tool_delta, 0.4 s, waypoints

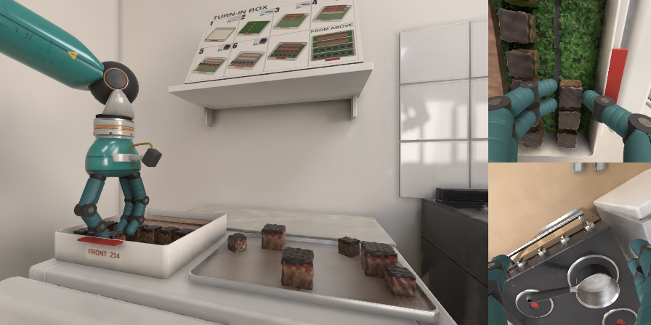R 351 -162 -34, 0 100 0, -69 0 72, 126, tips 0 -75 146, 12 74 147, -12 74 147. L -210 109 391, 0 100 0, -32 0 -95, 26, tips 0 22 145, 12 -21 146, -12 -21 146. Base. Head 46 0. Camera 1007, 0 0 100, 100 0 0

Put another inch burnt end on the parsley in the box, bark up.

R500499499500500500500 L503500486500500500505t500505501i500498500m500498500 B500500500 E500500
